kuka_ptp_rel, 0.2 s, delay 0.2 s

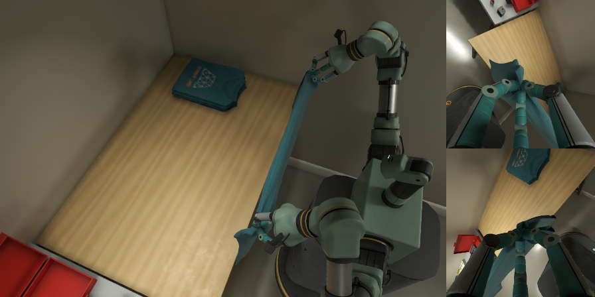R joints 159 49 -93 98 -118 135 1, 379 -288 517, 63 0 -77, -77 1 -63, 3, tips 0 -6 147, 7 7 146, -11 6 146. L joints 157 50 -91 96 -121 137 -3, 386 298 518, 63 0 -77, 77 -1 63, 2, tips 0 7 146, 7 -7 146, -9 -5 143. Torso joints 266. Base. Camera 357 572 1297, 22 -50 -84, -93 -36 -3

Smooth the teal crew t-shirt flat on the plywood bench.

R: PTP_REL {A1 -1.58, A2 0.88, A3 0.09, A4 2.16, A5 0.80, A6 0.13, A7 1.33}
R: GRIP(35.8)
L: PTP_REL {A1 -1.65, A2 1.25, A3 0.33, A4 2.35, A5 0.80, A6 -0.13, A7 1.49}
L: GRIP(31.8)
